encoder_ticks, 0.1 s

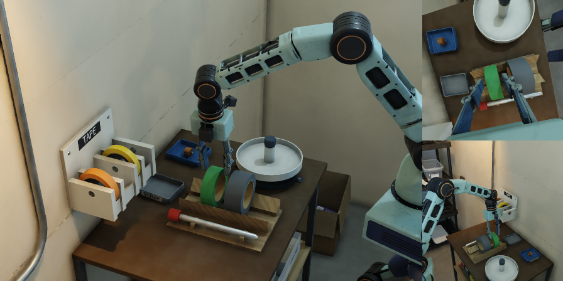R joints -39 33 -10 87 -5 63 107, 506 244 144, 6 -16 -99, -96 -28 -1, 52. Torso joints 303. Base. Camera -394 1351 1176, 53 -64 -56, -77 -63 -1
1603,2421,1934,3038,1994,2760,3262,52,303,0,0,2048

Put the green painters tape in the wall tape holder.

1605,2428,1934,3052,1994,2738,3261,52,303,0,0,2048
